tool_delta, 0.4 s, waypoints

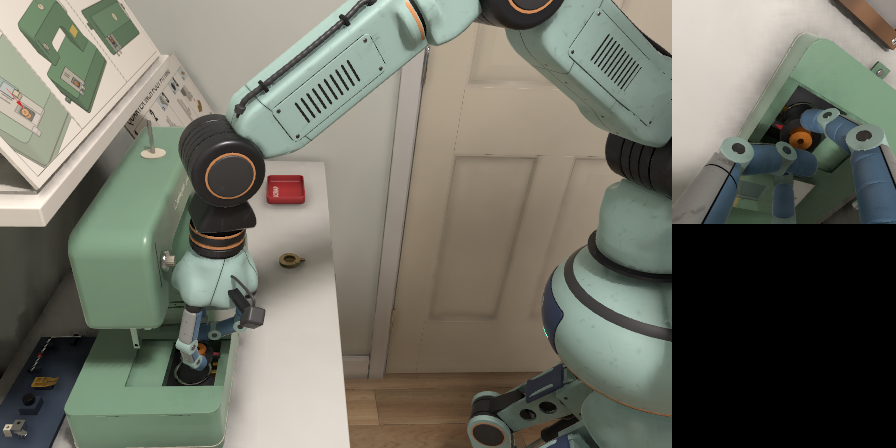R -131 476 488, -11 99 -1, -99 -11 -9, 30, tips 0 19 122, 21 12 149, -22 12 149. Base. Camera 576, 2 52 86, 100 -5 0

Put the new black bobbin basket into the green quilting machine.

R500508506499500500486t500500500i496499499m504499499 B500500500
